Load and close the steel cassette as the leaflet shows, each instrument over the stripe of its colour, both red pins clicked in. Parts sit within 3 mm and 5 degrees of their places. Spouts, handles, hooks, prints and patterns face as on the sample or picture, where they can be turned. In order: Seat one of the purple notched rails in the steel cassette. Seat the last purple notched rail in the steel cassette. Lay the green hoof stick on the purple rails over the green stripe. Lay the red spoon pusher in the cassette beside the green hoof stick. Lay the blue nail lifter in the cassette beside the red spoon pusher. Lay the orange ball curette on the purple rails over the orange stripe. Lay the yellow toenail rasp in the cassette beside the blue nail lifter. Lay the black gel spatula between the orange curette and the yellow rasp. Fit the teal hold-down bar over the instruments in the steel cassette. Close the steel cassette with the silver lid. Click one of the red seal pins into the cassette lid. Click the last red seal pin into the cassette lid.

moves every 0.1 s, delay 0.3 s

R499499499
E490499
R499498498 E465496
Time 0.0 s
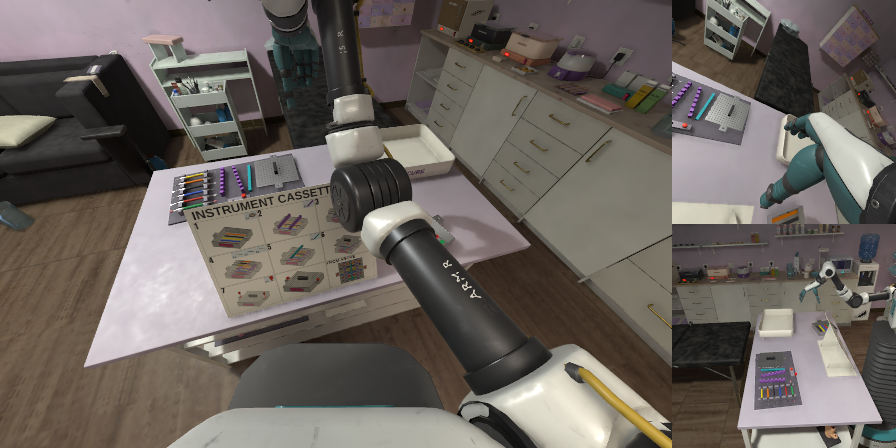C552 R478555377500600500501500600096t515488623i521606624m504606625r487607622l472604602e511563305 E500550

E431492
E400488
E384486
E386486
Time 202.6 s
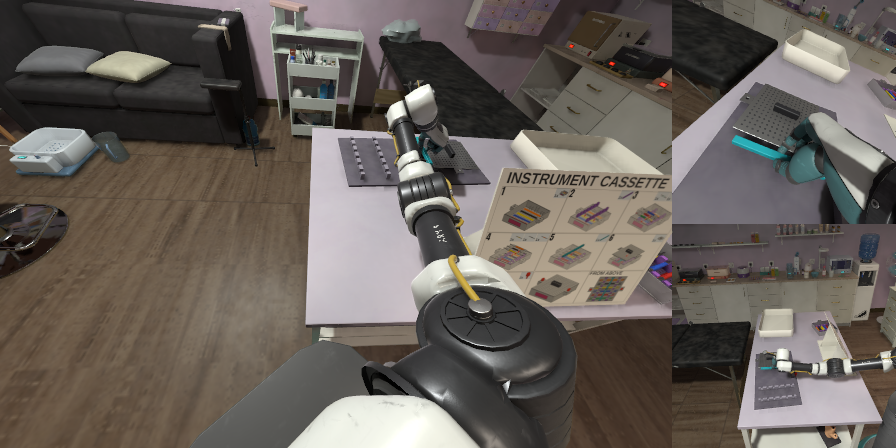C552 R591610421500595531600500501001t515535624i516557625m506544569r491540560l479540555e553583327 E460545

R498439489500491500500m500500501r500501501l500500501
R498446488500490500500
R498461489500491500500
R498478491500492500500
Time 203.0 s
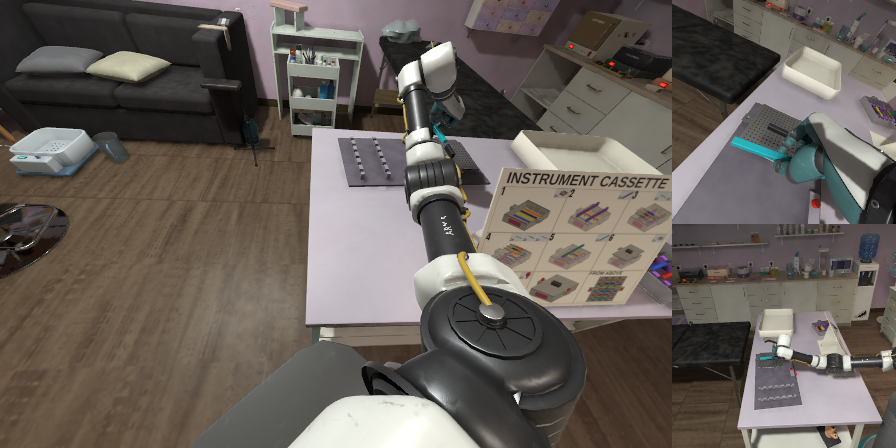C552 R591586419497595531600500508001t515534625i516558626m506544566r490541558l479541553e554575329 E460545

R498491493500495500500
R499496496500497500500
hold
hold
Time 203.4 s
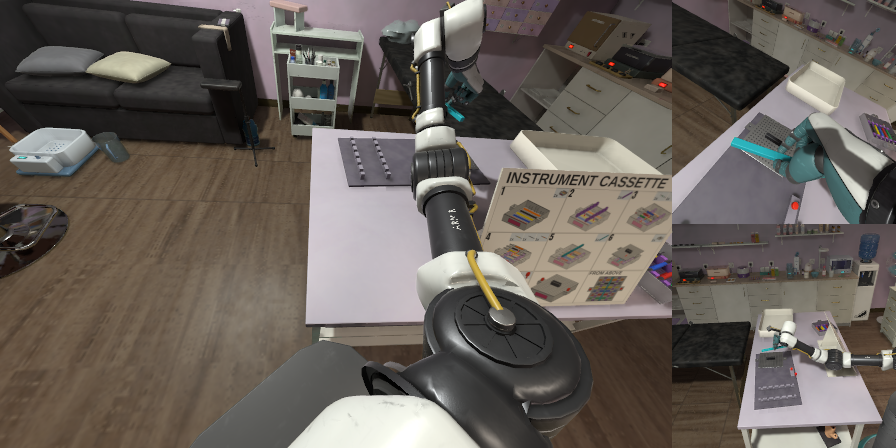C552 R590571416494595531598500520001t515534625i516558626m506544567r490541559l478540554e556570330 E460545

hold
R500497497
R500493497e499494500
R500487497e499487499
R500481497e498479498
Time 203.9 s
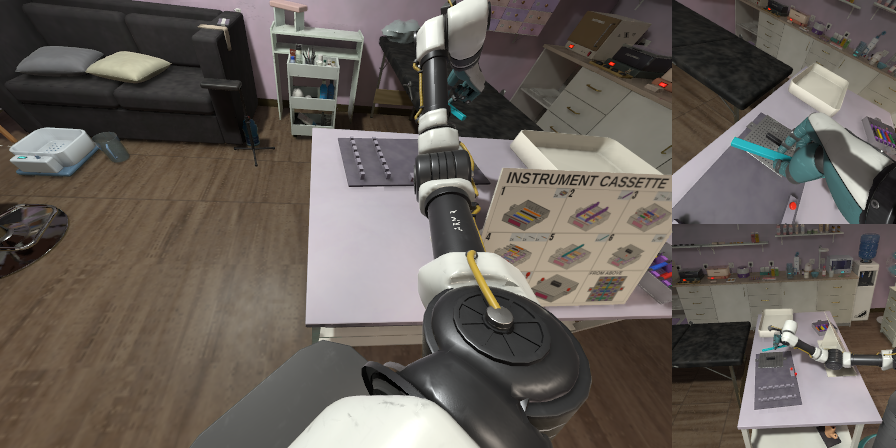C552 R590570415493595530597500523002t515534625i516558626m506544567r490541559l478540554e557571329 E460545

R500476497501500500500e498474497
R500473498t502505498r500500501e496470498
R500470498e494466499
R499472498e494467499
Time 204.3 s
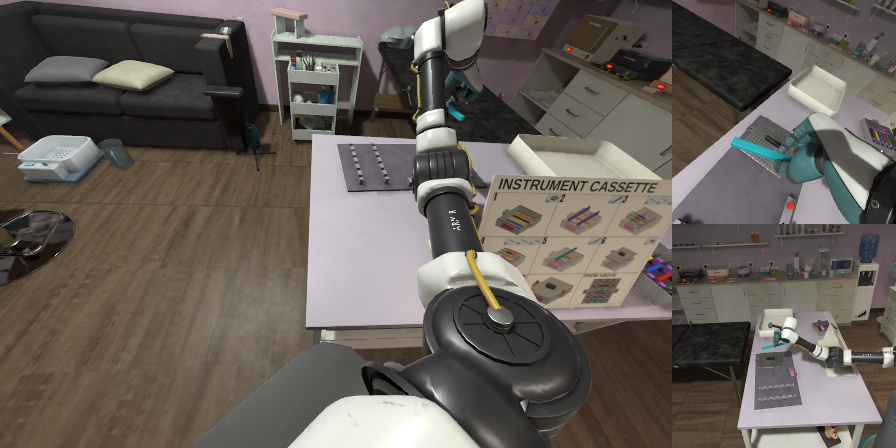C551 R588569417493595530597500524002t515534625i516558626m506544567r490541559l478540554e555572331 E460545

R499474498e497470498
R499476498e497471498
R500477498e498472498
R500477498e498472498
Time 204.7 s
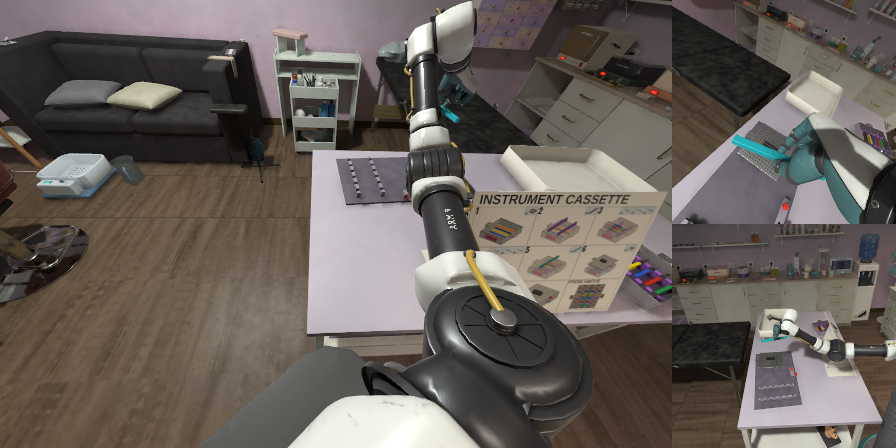C549 R584569421492595531597500524002t516534624i516558626m506544567r490541560l478540554e550570334 E460545

R500478498e499473498
R499477498e499472498
R499477498e499472498
R499474498e498470498
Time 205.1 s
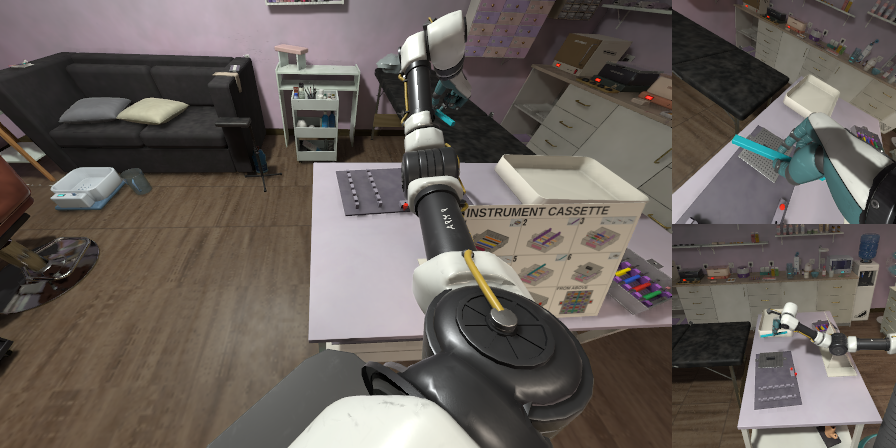C548 R582570424492595531597500524002t516534624i516558626m506544567r490541560l478540554e546569336 E460545

R500475498e499470499
R500477498e499472499
R500478497e499474499
R499480497e500477499
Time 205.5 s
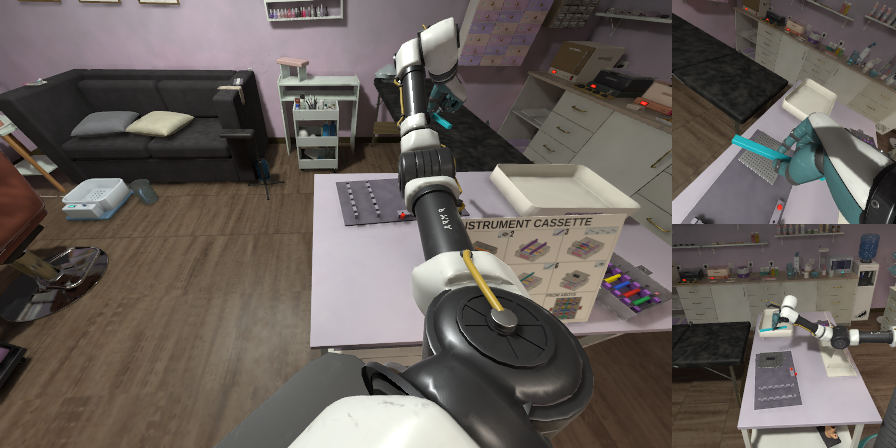C547 R579571427492595531597500524002t516534624i516558626m506544567r490541560l478540554e543568337 E460545

R499479498500500500500e500476499
R499477498e500473499
R500476497e500473499
R500478497t500505499e500476499
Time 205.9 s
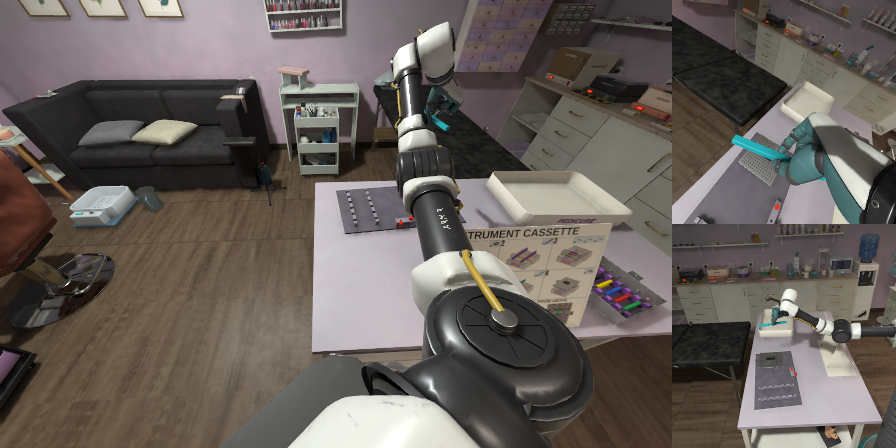C546 R578572428492595531597500524002t516534624i516558626m506544567r490541560l478540554e542567338 E460545

R499482498e500479499
R499486498e502482499
R500490498e502487498
R500494497
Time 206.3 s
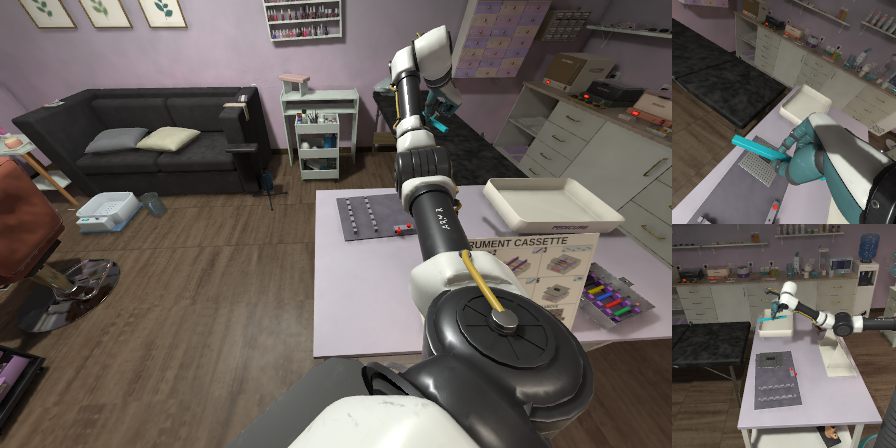C546 R577572429492595531597500524002t516534624i516558626m506544567r490541560l478540554e541567339 E460545

hold
hold
hold
hold
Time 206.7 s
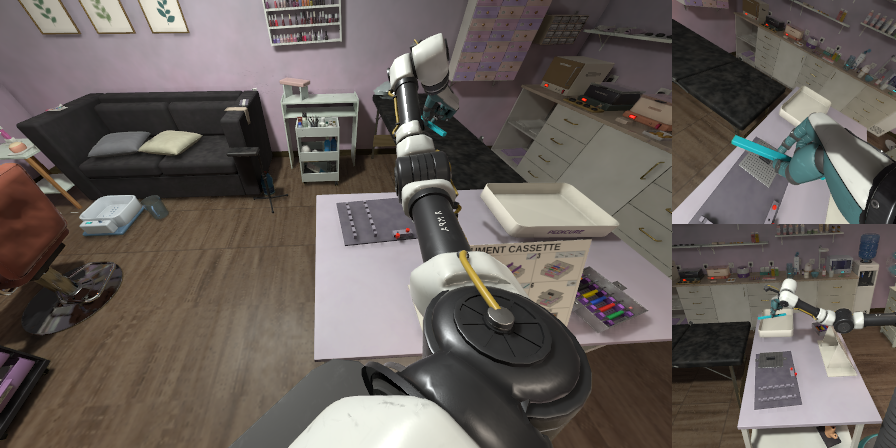C545 R577575430492595530597500524002t515534624i516558626m506544567r490541560l478540554e541568339 E460545

hold
B499498495
B496493482
B492486464
B488480449
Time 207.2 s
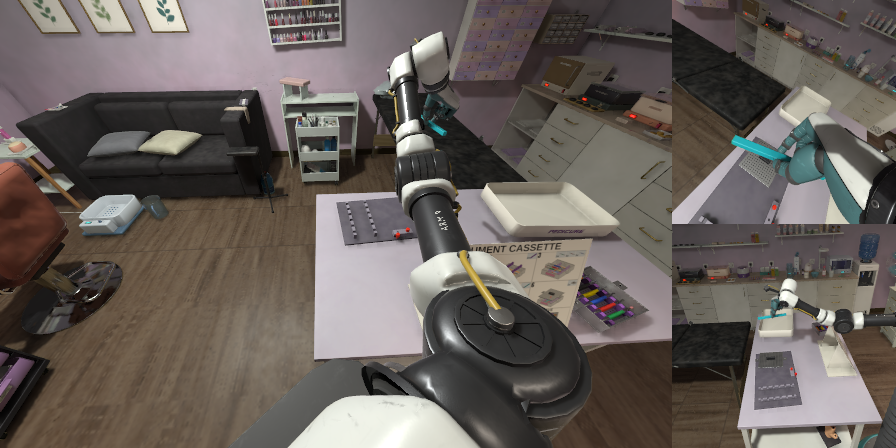C546 R577574430492595530597500524002t515534624i516558626m506544567r490541560l478540554e541568339 E460545

B485476439
B484475434
B484475436
B487479445
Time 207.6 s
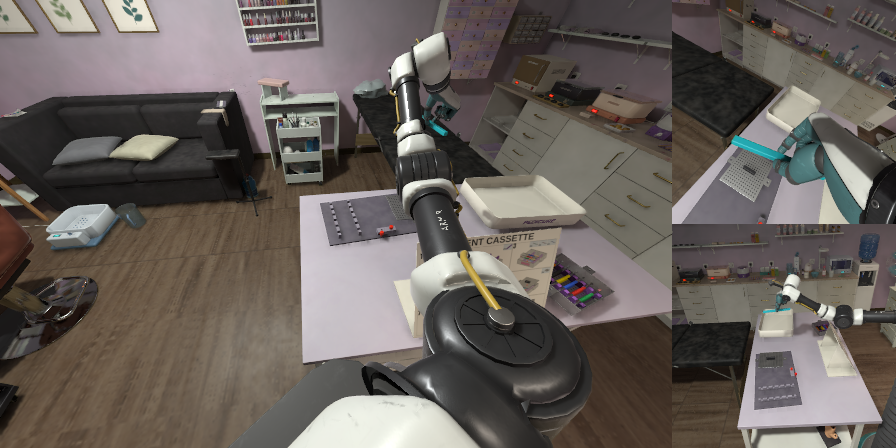C546 R578574430493595530597500524002t515534624i516558626m506544567r490541560l478540554e544567339 E460545

B490484458
B494491475
B498496488
B499494486
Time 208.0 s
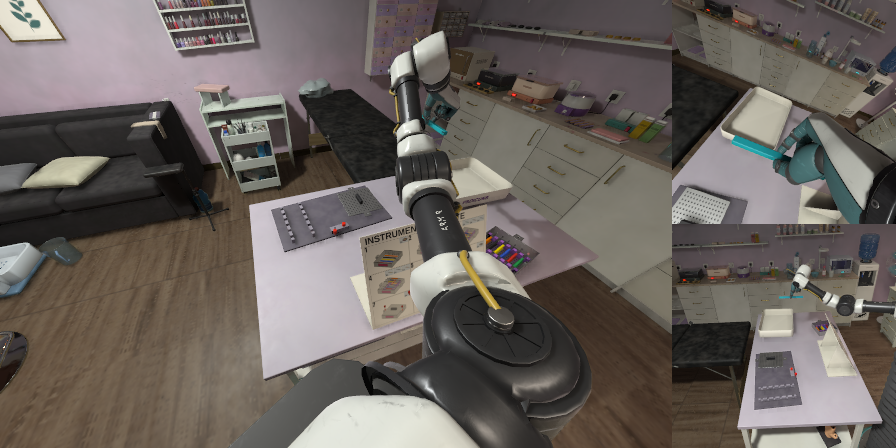C546 R577574429492595531597501524002t515534624i516558626m506544567r490541560l478540554e539568338 E460545

B498487471
B496478454
B494472442
B493469436
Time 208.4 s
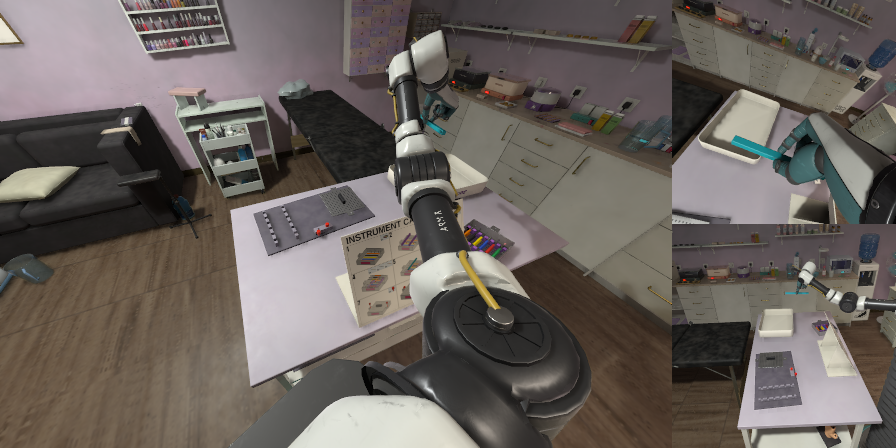C545 R576573429493595531597500524002t515534624i516558626m506544567r490541560l478540554e541568339 E460545

B493470436
B494473442
B496479453
B497486469
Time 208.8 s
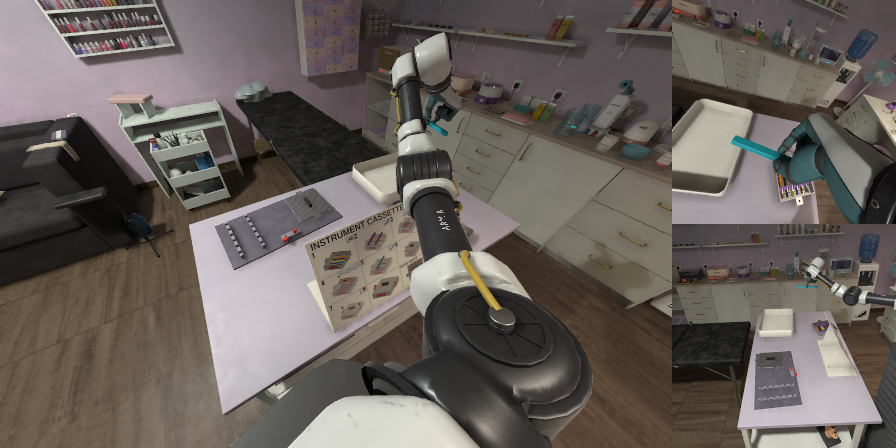C546 R579574430493595530597500524002t515534624i516558626m506544567r490541560l478540554e547567338 E460545

B499494486
hold
hold
hold
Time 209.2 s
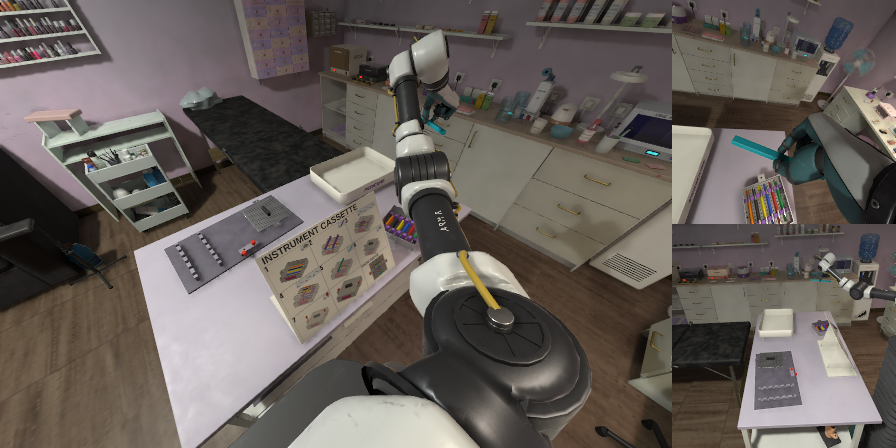C546 R576574429492595531597500524002t515534624i516558626m506544567r490541560l478540554e540568338 E460545

hold
hold
hold
hold
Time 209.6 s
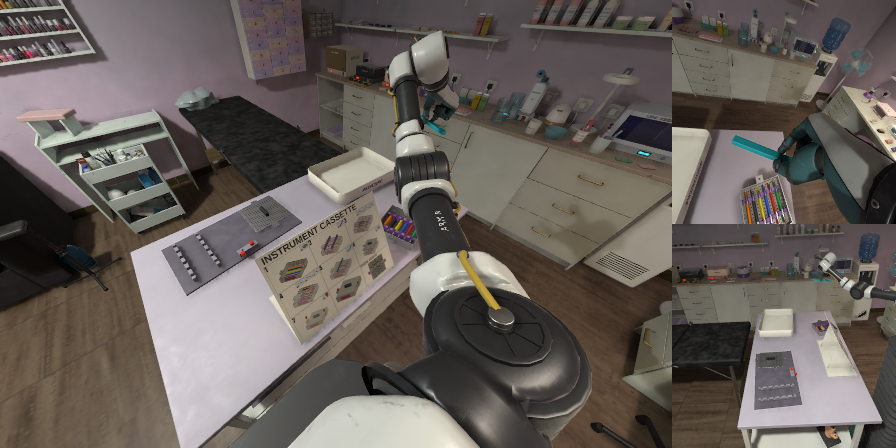C545 R577574429493595531597500524002t515534624i516558626m506544567r490541560l478540554e541568339 E460545

hold
hold
hold
R496503496500498500500
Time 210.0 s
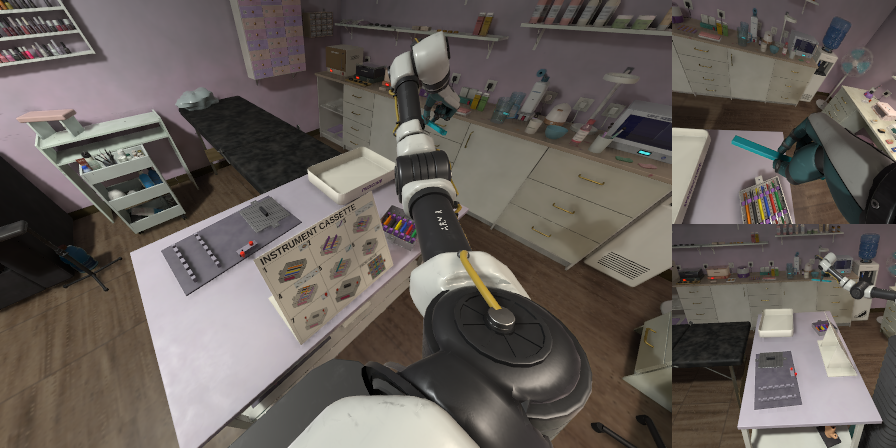C546 R577574430492595530597500524002t515534624i516558626m506544567r490541560l478540554e541567339 E460545

R493510495500495501500
R489524493500492501500
R487536491499489502500
R486547490499487502500
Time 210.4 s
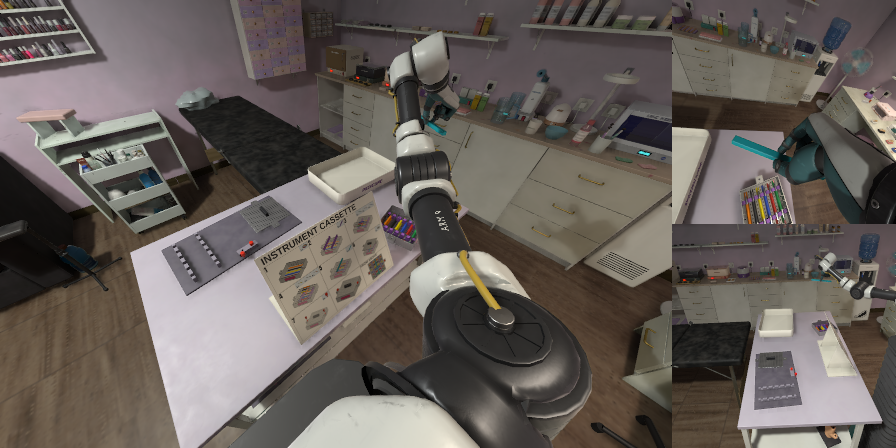C546 R576575429492595530597500525002t515534624i516558626m506544567r490541560l478540554e541568339 E460545

R488551489499487502500t500506498i501493497
R490554489500488501500t500507498i501492497m500500499r500500499
R492557489500488501500t500508498i501491497m500500498r500501498l500500499
R494559488500488501500t501510498i501491497m500500497r500501497l500501498
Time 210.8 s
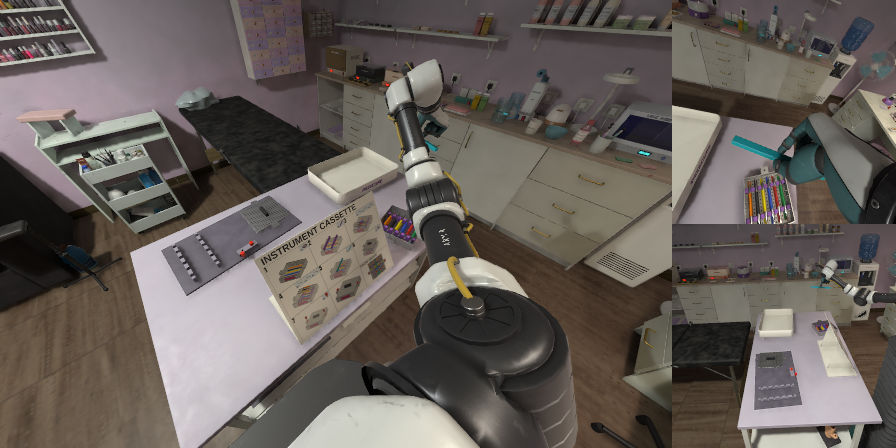C546 R571589427486595528592502538002t515534624i516558626m506544567r490541560l478540554e552583333 E460545

R497560488500488501500t501511497i502490496
R498563487500487500500m500501498r500501498l500501498
R500564487500487500500m500501498
R502563486501488499500t501510497i501490497
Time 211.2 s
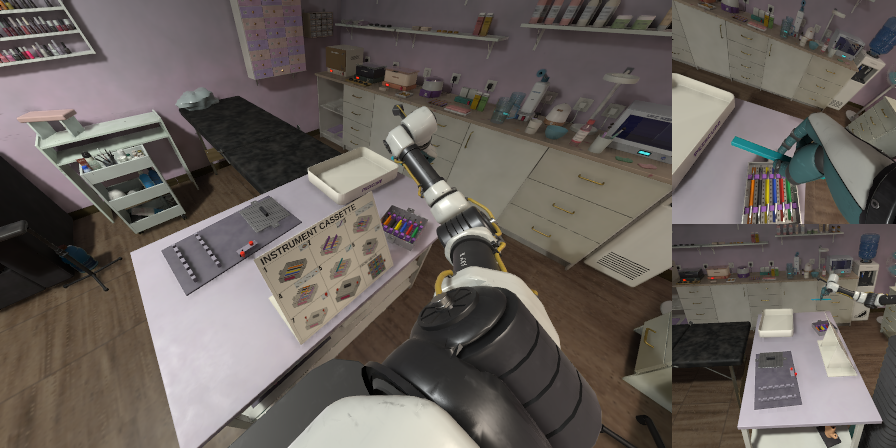C545 R567613423481595525584503553001t515534625i516557625m506544566r490542558l478541553e570592321 E460545

R505563486501488499500
R507559486501488499500t501508497i501491497r499500499
R508551487501489499500t502510497i502490496
R507540488501492499500
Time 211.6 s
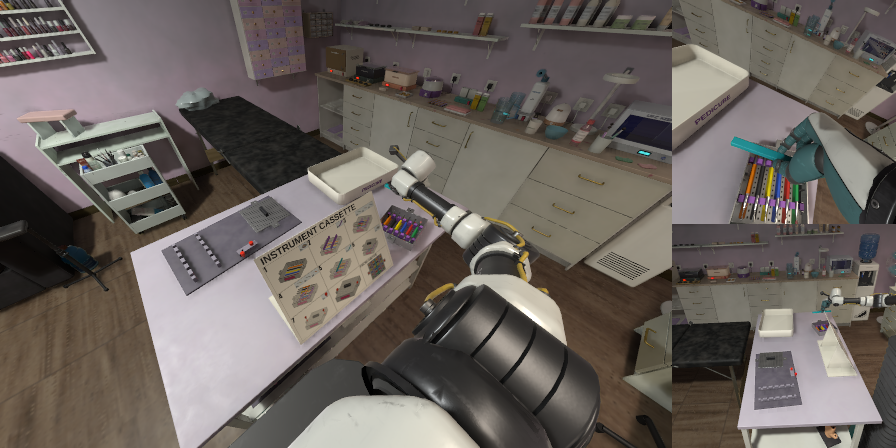C545 R567640418477595521574502568001t515535625i516557625m506545563r490543557l478542551e580596311 E460545

R505526491501495499500t501508498i501493498
R503513494501497499500t500505499i500496499m500499501r500500501l501500501
R501504497m500499503r500499502l501499502
Rt501505499r500499503
